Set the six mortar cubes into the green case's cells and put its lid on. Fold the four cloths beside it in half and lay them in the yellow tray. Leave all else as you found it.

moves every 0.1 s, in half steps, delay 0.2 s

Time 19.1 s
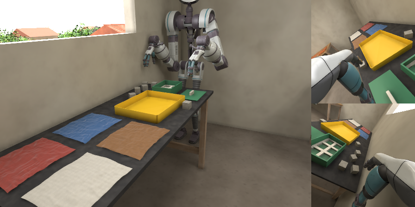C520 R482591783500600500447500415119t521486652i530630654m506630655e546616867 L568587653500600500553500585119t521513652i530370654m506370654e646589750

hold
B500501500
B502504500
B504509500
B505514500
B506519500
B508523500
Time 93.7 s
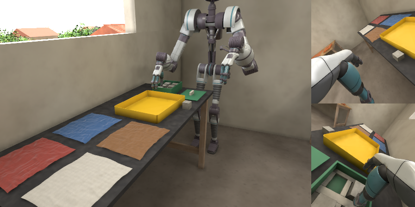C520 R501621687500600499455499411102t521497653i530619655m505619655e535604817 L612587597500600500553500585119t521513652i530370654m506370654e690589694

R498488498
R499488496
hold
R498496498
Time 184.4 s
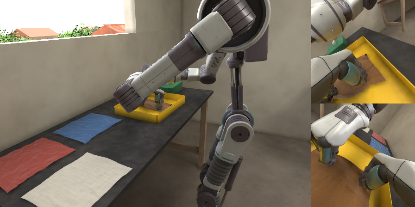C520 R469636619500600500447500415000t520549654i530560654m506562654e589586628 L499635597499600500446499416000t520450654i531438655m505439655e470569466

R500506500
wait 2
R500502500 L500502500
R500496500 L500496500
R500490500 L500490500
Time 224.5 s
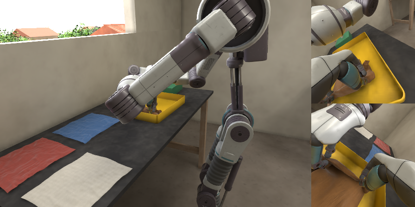C520 R450632590499600500459500409000t522550653i529568653m506563654e568590619 L487631573500600500459500409008t521456653i530428654m506428654e468569438

hold
Lt500503500i500496500m500496500
hold
hold
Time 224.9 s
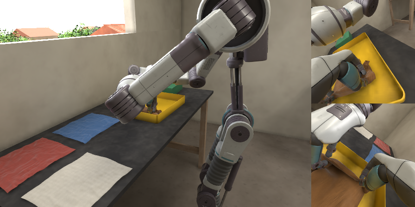C520 R450632590499600500459500409000t522550653i529568653m506563654e568590619 L487631573500600500459500409014t521459653i530425654m506425654e468569438

hold
L500498500t501503500i500497500m500497500
L500496500
L500492500t500504500i500497500m500497500
L500488500t500504500i500497500m500497500
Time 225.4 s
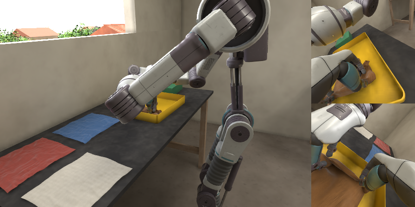C520 R450632590500600500459500409000t522550653i529568653m506563654e568590619 L487631573500600500459500409021t521462653i530421654m506421654e468569438

L500484500t500504500i500497500m500496500
L500482500t500505500i500495500m500495500e490488500
L500478500t500503500m500497500
L500474500t500504500i500496500m500497500
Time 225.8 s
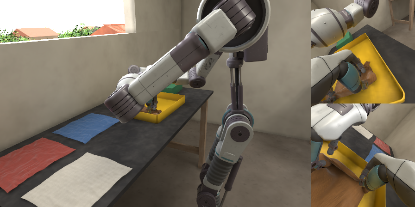C520 R450632590499600500459499409000t522550653i529568653m506563654e568590619 L487628573500600500459500409030t521467653i530417654m506417654e467568438

L500468500
L500462500
L500460500
L500464500
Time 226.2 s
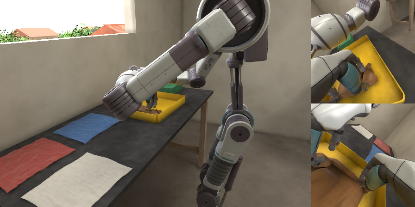C520 R450632590499600500459499409000t522550653i529568653m506563654e568590619 L487623573500600500459500409039t521471653i530412654m506413654e465565438

L500472500500498500500
L500482500
L500490500
hold
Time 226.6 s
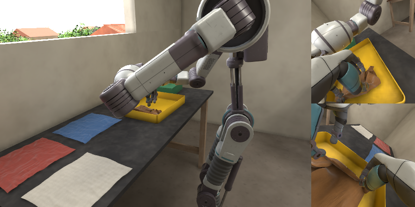C520 R450632590499600500459500409000t522550653i529568653m506563654e568590619 L487615573500600500459500409040t521472653i530412654m506412654e463563438

hold
hold
L507502507500502500500
L513506517500504500500
L523510527502506500500
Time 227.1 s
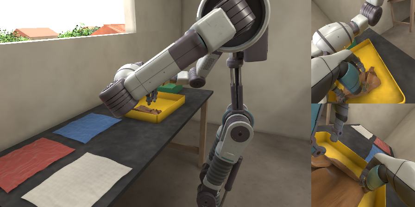C520 R450632590500600500459500409000t522550653i529568653m506563654e568590619 L487614573500600500460500409040t521472653i530412654m506412654e463562438

L530512534502506498500
L531514537502506498500
L531514539502506498500
L531514537504506499500
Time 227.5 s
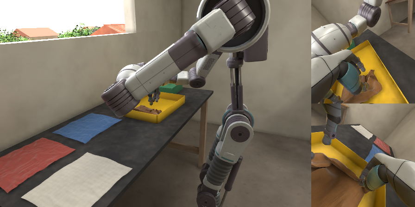C520 R450632590500600500459500409000t522550653i529568653m506563654e568590619 L491616578501600501456501410040t521472653i530412654m506412654e464564444

L530516536504506499500
L526522532502506498500
L522526525502504498500
L515536515502502500500e511512514
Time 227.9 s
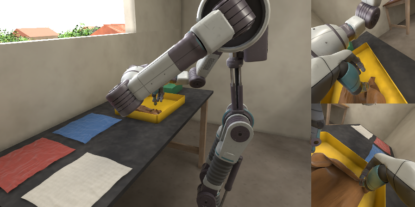C520 R450632590500600500459500409000t522550653i529568653m506563654e568590619 L497619585502600503453503412040t521472653i530412654m506412654e466567452

L510542510
L505542505
L504538503
L502528502
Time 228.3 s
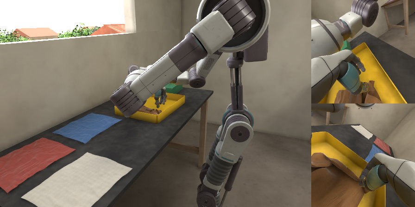C520 R450632590499600500459500409000t522550653i529568653m506563654e568590619 L501626590502600504450504413040t521472653i530412654m506412654e469570456

L502518500
hold
L500502500
hold
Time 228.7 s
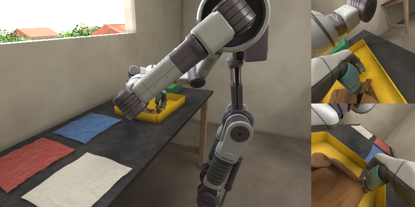C520 R450632590499600500459500409000t522550653i529568653m506563654e568590619 L502633591502600504450505413040t521472653i530412654m506412654e471573456

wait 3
L500502500
L500504500
L500504500
L500504500
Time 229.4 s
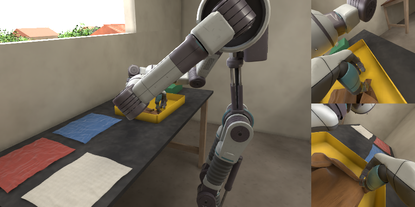C520 R450632590499600500459500409000t522550653i529568653m506563654e568590619 L502633591502600504450505413040t521472653i530412654m506412654e471573456

L500504500
L500506500
hold
L500504500
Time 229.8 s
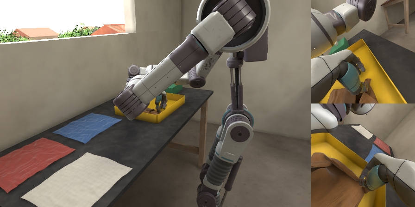C520 R450632590499600500459500409000t522550653i529568653m506563654e568590619 L502634591502600504450505413040t521472653i530412654m506412654e472573456

Li500500501
L500504500
hold
Lt501500501
L502504500
L507504504
L513504509
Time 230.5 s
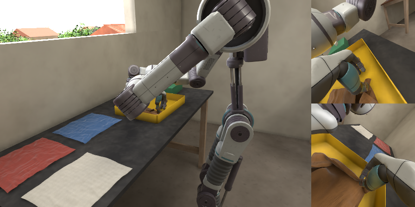C520 R450632589500600500459500409000t522550653i529568653m506563654e568590619 L502634591502600504450504413040t521472653i530412655m506412654e472573456

L516504511
L516504509
L516504509
L516504509
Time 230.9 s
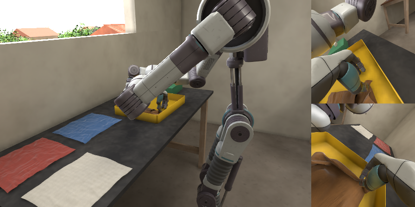C520 R450632589500600500459500409000t522550653i529568653m506563654e568590619 L504634592502600504450504413041t521473654i530412655m506412654e472574458

L516504509t502498499
L516502509
L516502511
L516502511
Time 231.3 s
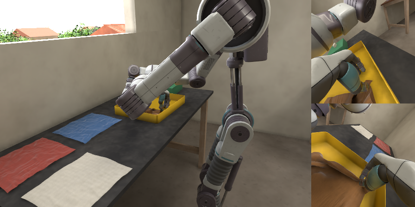C520 R450632589500600500459500409000t522550653i529568653m506563654e568590619 L508634594502600504450504413040t521472653i530412655m506412654e473575460

L516502509
L518504510
L518504510
L516502509
